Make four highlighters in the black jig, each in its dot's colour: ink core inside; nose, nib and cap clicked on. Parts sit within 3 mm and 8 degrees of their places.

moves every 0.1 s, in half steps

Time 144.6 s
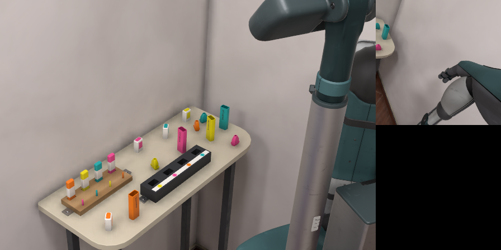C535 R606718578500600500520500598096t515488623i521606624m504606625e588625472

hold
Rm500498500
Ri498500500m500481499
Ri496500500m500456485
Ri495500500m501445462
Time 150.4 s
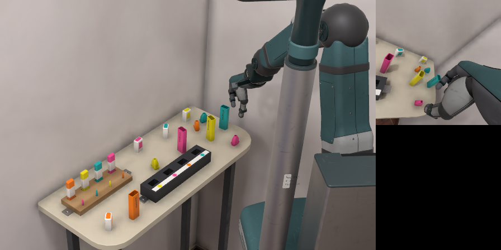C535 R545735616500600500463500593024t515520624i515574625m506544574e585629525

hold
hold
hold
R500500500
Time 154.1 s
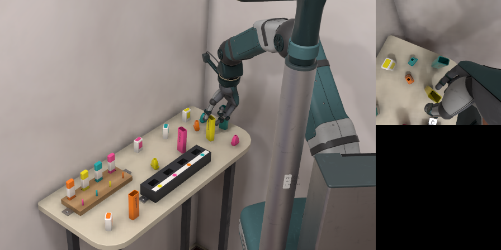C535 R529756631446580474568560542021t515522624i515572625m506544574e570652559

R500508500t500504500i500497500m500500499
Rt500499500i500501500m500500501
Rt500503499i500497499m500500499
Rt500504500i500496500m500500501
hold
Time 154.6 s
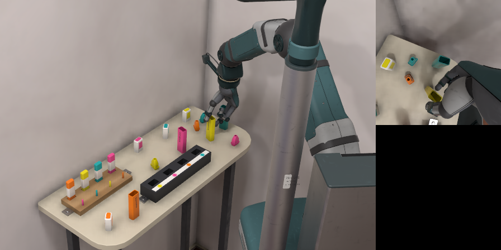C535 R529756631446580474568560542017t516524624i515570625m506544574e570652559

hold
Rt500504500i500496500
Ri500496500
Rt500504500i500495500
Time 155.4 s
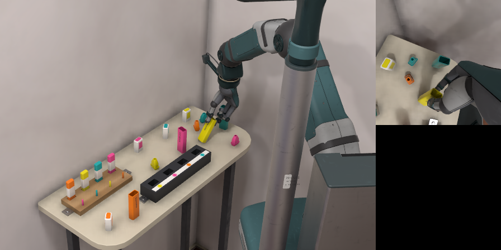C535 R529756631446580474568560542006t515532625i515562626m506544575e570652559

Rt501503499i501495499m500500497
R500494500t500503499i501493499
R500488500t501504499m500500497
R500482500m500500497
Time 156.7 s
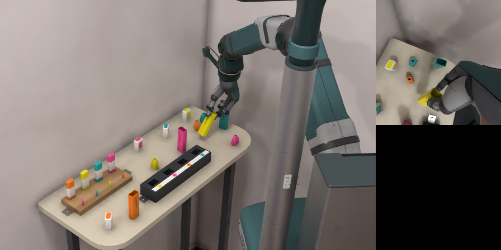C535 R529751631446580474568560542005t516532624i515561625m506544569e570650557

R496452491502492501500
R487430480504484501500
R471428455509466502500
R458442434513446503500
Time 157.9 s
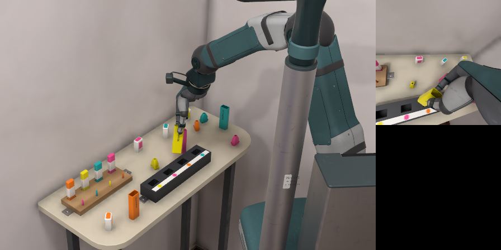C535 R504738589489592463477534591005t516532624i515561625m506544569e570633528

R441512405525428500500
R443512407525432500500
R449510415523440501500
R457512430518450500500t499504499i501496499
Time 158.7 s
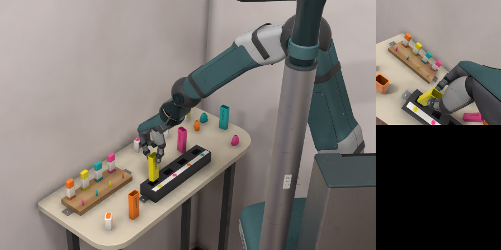C535 R489743565508599487422514561005t515532624i516561625m506544569e566632520

R497510497
hold
hold
hold
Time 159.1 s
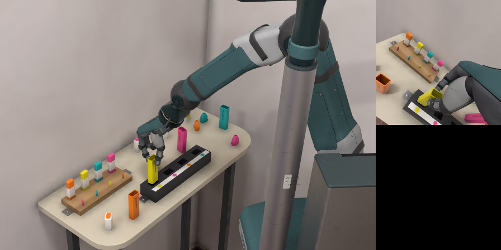C535 R488745564508599487422514561005t515532624i516561625m506544569e565632520

R502504501497506503500
R507506504495512505500
R505508505497510503500t501504499
R501508504
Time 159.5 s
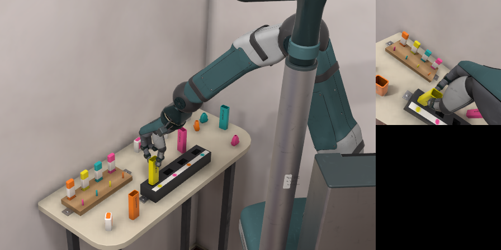C535 R489746565505599485425514565005t515532624i516561625m506544569e565632520

R499508504
R499510504
R500512502
R501516498
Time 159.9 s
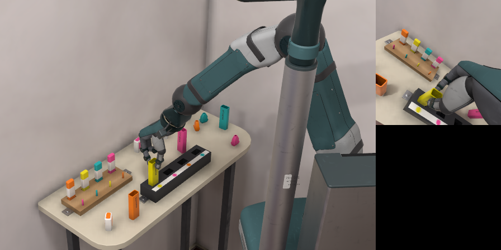C535 R489749565505599485426514565005t515532624i516561625m506544569e564633521

R501522498
R500524498
R500520500
R500514500
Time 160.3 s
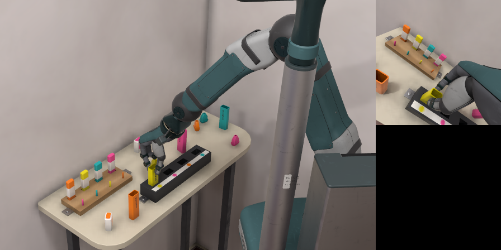C535 R489753565505599485425514565005t515532624i516561625m506544569e562634523

R500508500
R500504500
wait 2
Rt501502500i500498500
Rt499500500i500499500
Rt500498500i500502500
Rt500496500i500504500
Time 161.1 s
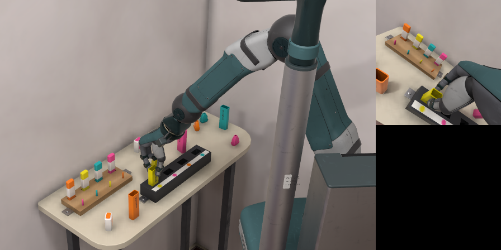C535 R489754565505599485425514565007t515531625i516562626m506544569e561635523

Rt500493500i500508500m500500501
Rm500500502
Rt500497500i499504500m500499503
Ri499501500m500499503
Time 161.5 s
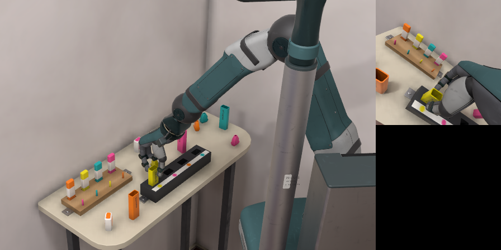C535 R489754565505599485425514565017t515525625i516569626m506543571e561635523

Rm500500502
Rm500500502
Rm500501502
hold
R500494500
R500486500
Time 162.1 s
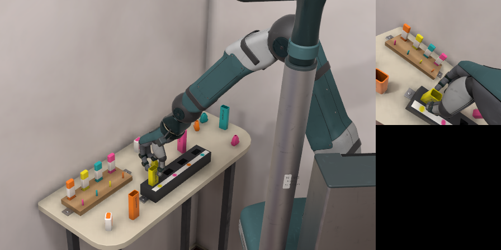C535 R489753565505599485425514565017t515525625i515569626m507544574e561635523

R496466491497498497500t500494500i500505500
R488442476491496488500
R475438455481492474500
R459454430474490459500
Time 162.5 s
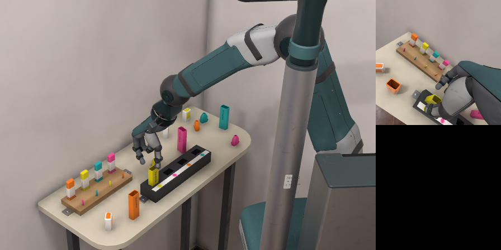C535 R486742558519595476426529560025t515519625i515574626m506544574e563633520

R452476417472488451500
R454494418474488451500
R466508432482492459500
R477516456490494474500
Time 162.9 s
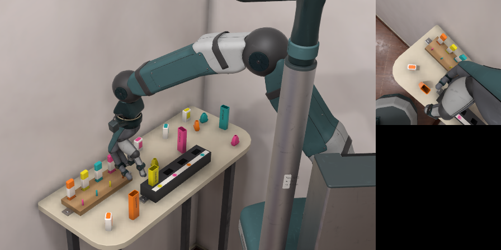C535 R478741542549580464436560548025t515519625i515574626m506544574e548641521

R488518476494496485500
R498518490
R500514498
hold
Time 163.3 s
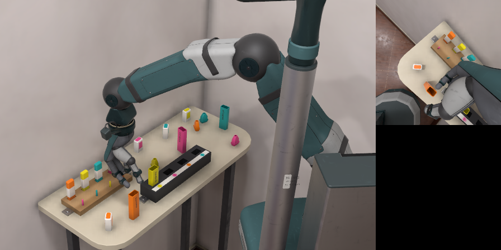C535 R477744540553577463438564546025t515519625i515574626m506544574e543645521

hold
hold
R502508501500502500500
R502518501
R500530502500502500500
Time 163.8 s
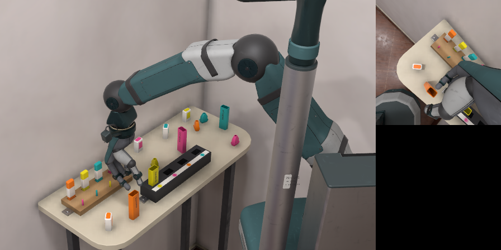C535 R477747540552577463439564546025t515519625i515574626m506544574e543645521

R500538502
R500540502
R500536500t501503500i500498500
R500528500t501506499i501495499m500500499
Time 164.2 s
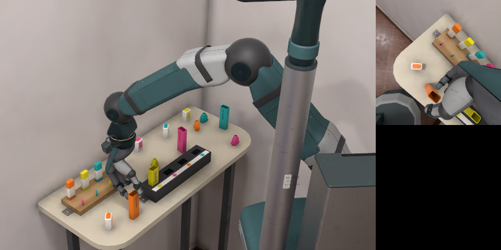C535 R477755541552577463439564546023t515520624i515573626m506544574e540648523

R500518500t500502500i500499500m499500500
R500508500t500504499i500496499m500500499
Rt500499500i499500500m500500501
hold
Rt500503501i500497501
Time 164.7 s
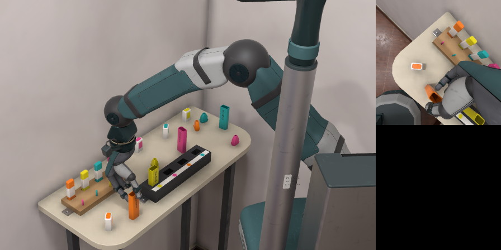C535 R477757541552577463439564547019t515523624i515571625m506544574e539649523

Ri500496500
Rt500504500i500495500
Rt500506500i500494500
hold
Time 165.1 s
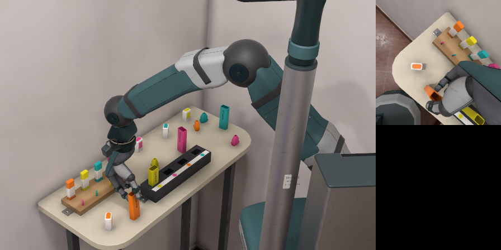C535 R477757541552577463439564547013t515527625i515566626m506544574e539649523

Rt500505500i501494500
Rt500505500i501493500
Rt500505500i501493500
Rt500502499i500497499
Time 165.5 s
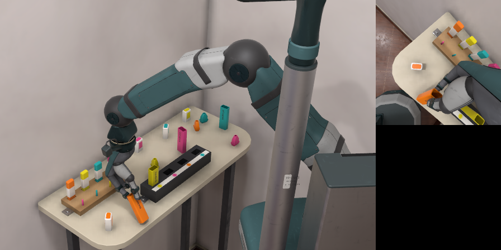C535 R477757541552577463439564547006t515531625i516561626m506544575e539649523

Rt500504498i500496498m500500497
hold
R502494500t500507499i501493499m500500497
R502488500m500500497
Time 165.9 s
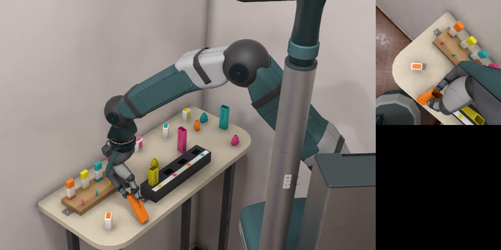C535 R477756541552577463439564547005t515532624i515561626m506544572e539649523

R500482500
R500478500
R500480500
R500484500
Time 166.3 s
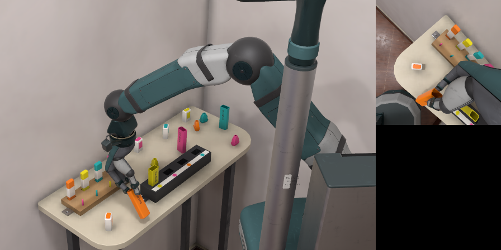C535 R477752541552577463439564547005t515532625i516560627m506544570e541647522

hold
hold
Ri501493498m500500499
hold
R502498501
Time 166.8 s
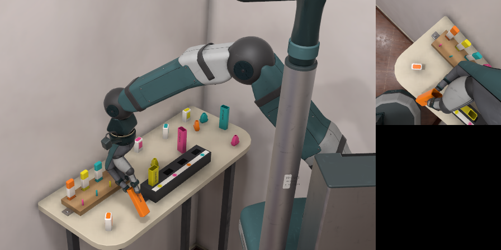C535 R477751541552577463439564547005t515532625i516560627m506544569e541647522

R507494511501500504500
R516486523502500508500
R535468551506502517500
R551452578512502526500
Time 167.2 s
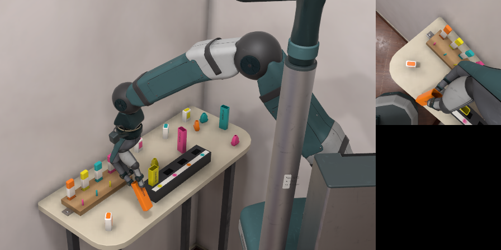C535 R479749544549579464436561548005t515532625i516560627m506544569e547643523

R565444594517502529500
R568442599521504530500
R567442603525504529500
R569446601527504527500
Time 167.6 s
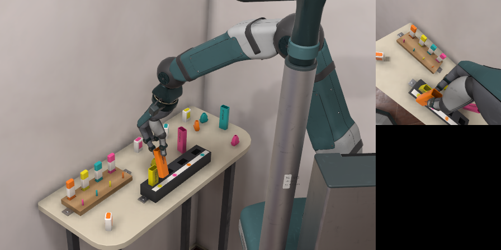C535 R494736567526594477426535558005t515532625i516560627m506544569e566632521

R565466594527504520500
R557488585526504516500
R542518566521502511500
R531544544514502507500
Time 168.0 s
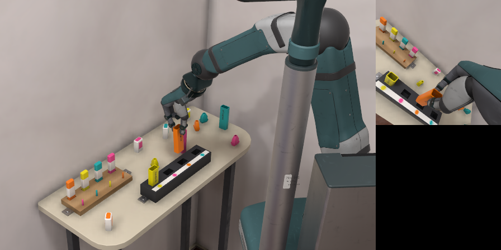C535 R504732583514599493425515564005t515532625i516560627m506544569e575629520

R519556526509500502500
R510554514504500501500
R503538503t502506499i501494498
R502520501
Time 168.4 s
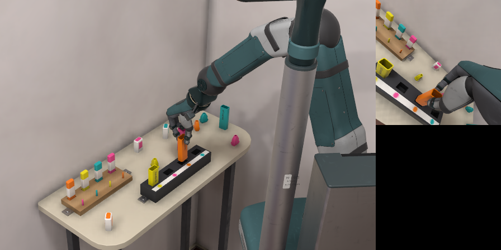C535 R507743588512599497425511565005t515532625i516560626m506544569e572631525

hold
hold
R500500500
hold
hold
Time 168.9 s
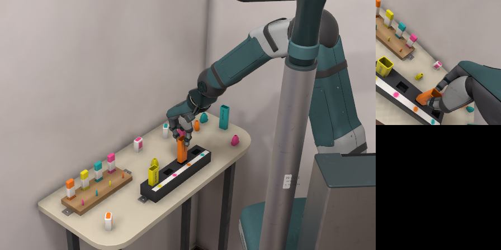C535 R507745588512599498425511565005t516532625i516560626m506544569e571632525

R499502502497498497500
R499506502496496493500
R499508504
R499508504
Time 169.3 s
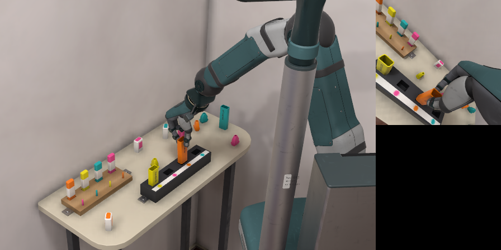C535 R507746589515599496424514563005t516532625i516560626m506544569e570632527

R501508504
R501510504
R501514504500502500500
R503516503t500506498
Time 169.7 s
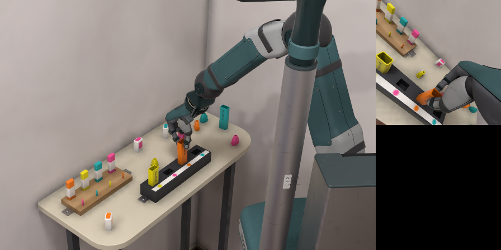C535 R507749589515599496424514564005t516532625i516560626m506544569e569633528

R505520503
R505522503
R502520501
R500516500
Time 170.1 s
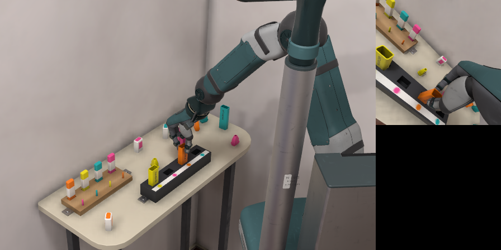C535 R508753590515599496425514564005t516532625i516560626m506544569e567635530

R500510500
hold
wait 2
Rt500503499i500497499
Rt499500500i500499500
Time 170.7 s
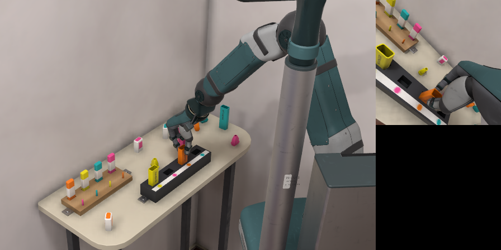C535 R508754590515599496425514564006t516532625i516560626m506544569e566635531

Rt500498500i500502500
Rt500496500i500504500
Rt500491499i499511499m500500501
Rt500493499i499509499m500500502
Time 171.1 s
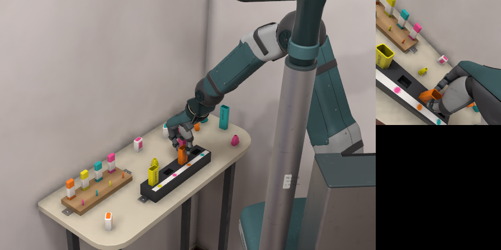C535 R508754590515599496425514564012t515527625i516565626m506544569e566635531

Rt500497500i500505500
Rm500500502
Ri500499500m500500502
Rt500501500m500500502
R500494500m500500502
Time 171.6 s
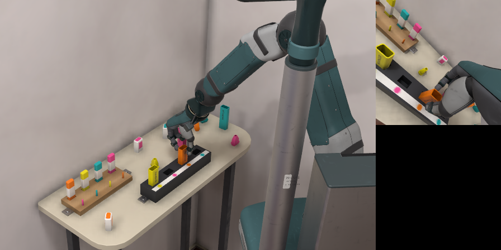C535 R508754590515599496425514564018t515524625i515570626m507544572e566635531

R500482500498502500500
R501470506494510501500t500496500i500504500m500500502
R501460514488524503500
R500464527479540505500
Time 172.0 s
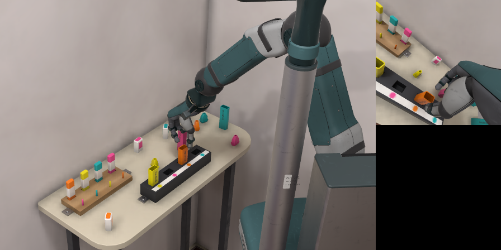C535 R508747592512599488433517572022t515521625i515573626m507544574e569634529

R502478534470556505500
R504490542468566505500
R504494544468570505500
R506494542470572503500
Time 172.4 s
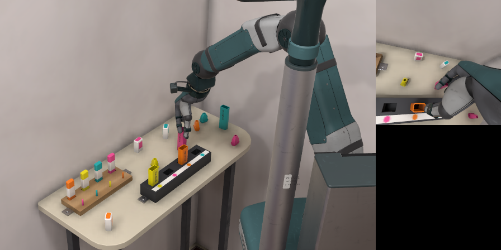C535 R507744599496593463473535590023t515520625i515573626m507544574e567637535

R505494540472572503500
R505494540473572500500
R505492538475572498500
R504494536477570497500
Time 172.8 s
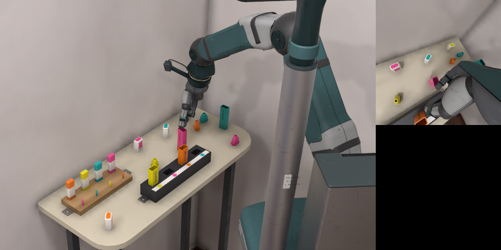C535 R507743607473584454521552583023t515520625i515573626m507544574e565641542

R506494536478568495500
R505494532482562494500
R502494526486554493500
R500500518488540495500
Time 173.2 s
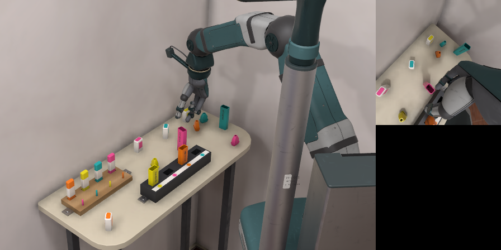C535 R507741613457580459555560559023t515520625i515573626m507544574e563646548

R501508512493526496500
R501514506498514499500
R500516502
R500514500
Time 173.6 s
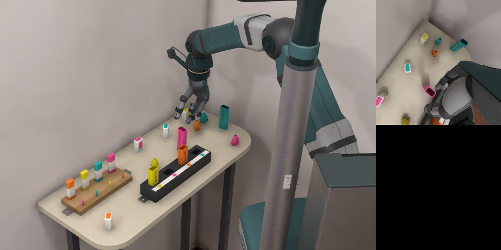C535 R508744614454580461561560552023t515520625i515573626m507544574e562648550

hold
R500500500500500500500
hold
hold
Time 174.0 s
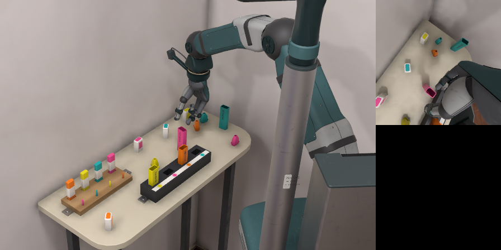C535 R507745614454580461561560552023t515520625i515573626m507544574e561648550

R500508500
R500516498
R500528498
R500536500
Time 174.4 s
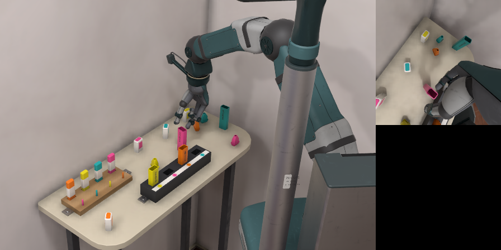C535 R507748614454580461561560552023t515520625i515573626m507544574e561649551

R500540500
R500536500t500503500i500498500
R502526500t500506499i500495499m500500498
R502516500t500502500i500499500m499500500
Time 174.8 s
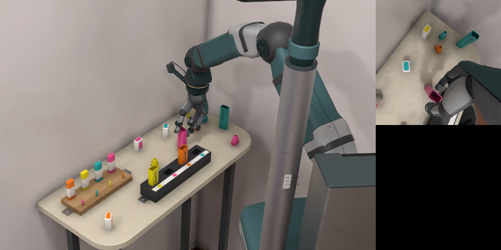C535 R507756614454580461561560552018t515524624i515570625m507544574e559652553

R500508500i500499500
Rt500499500m500500501
hold
Rt500505500i500495500
hold
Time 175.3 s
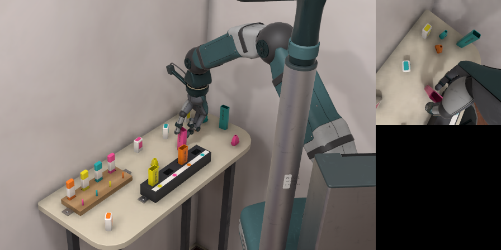C535 R507757614454580461561560552018t515524624i516570626m506544574e559653553

Ri500495500
Rt500505500i500495500
Ri500495500
Rt500504500i500494500
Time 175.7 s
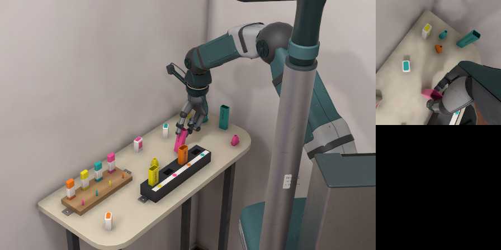C535 R507757614454580461561560552010t515529625i516565626m506544574e559653553

Rt500505500i500494500
Rt500505500i501494500
Rt500503499i501496499m500500499
Rt500503499i501495498m500500497
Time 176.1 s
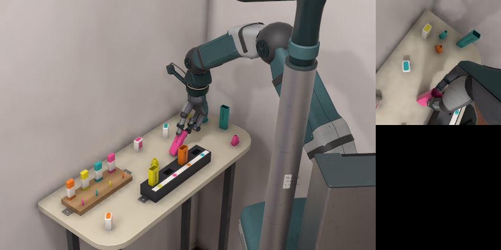C535 R507757614454580461561560552006t515532625i516561627m506544574e559653553

R500498500
R500494500t500504498m500500497
R500488500m500500497
R502482500
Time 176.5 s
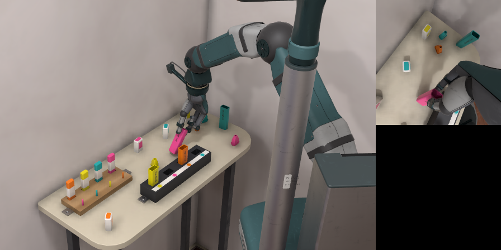C535 R507755614454580461561560552006t515531624i516560626m506544570e559652553

R502478500
R500480500
R500486500
R500492500
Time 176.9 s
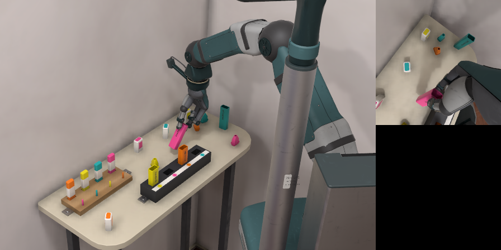C535 R507751614454580461561560552006t515531624i516560626m506544569e560651552

hold
hold
hold
R500490500
R500476498500498500500
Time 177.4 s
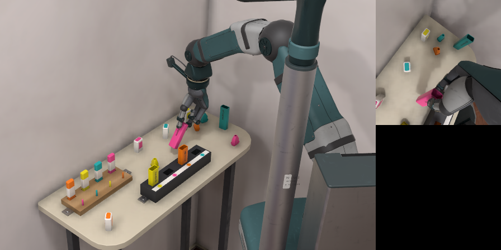C535 R507750614454580461561560552006t515531624i516560626m506544569e560650552

R498452492502490501500
R496434484505480503500t501504500m500500499
R493434471512462505500
R488448458516444508500
